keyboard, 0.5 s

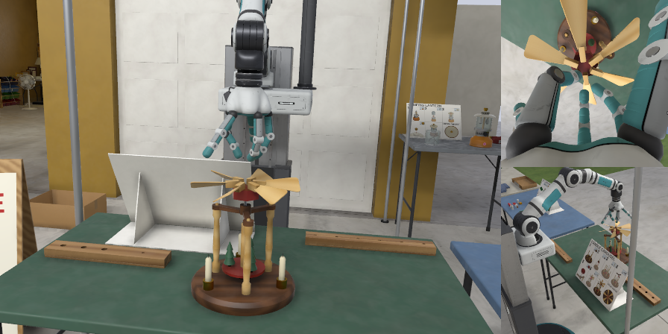R -2 195 1008, 0 100 0, 90 0 -43, 24, tips 0 -20 147, 112 -36 130, 12 16 146, -12 16 147, -113 -37 129. Base. Camera 529, 1 22 98, 100 -3 0

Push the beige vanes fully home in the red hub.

> d1 r25 w22 k4 z19 thumb 0 -11 -1 middle 5 9 0 ring -6 8 -1
